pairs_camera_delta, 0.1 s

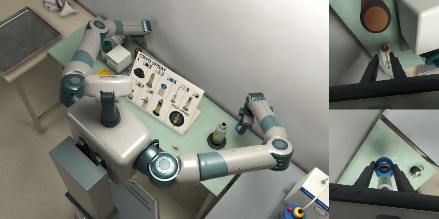R 392 91 1817, -6 50 86, -22 84 -50, 55. L -229 -429 2188, -46 9 88, -78 44 -45, 33. Base. Camera 1761, 7 -51 -86

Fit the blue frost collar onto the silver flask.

R: position x=-38 y=-31 z=-49 rotation rx=-0.3 ry=-0.3 rz=+0.2 grip=-14 | L: position x=+0 y=+0 z=+0 | base forward=+0 left=+0 turn_left=+0.0
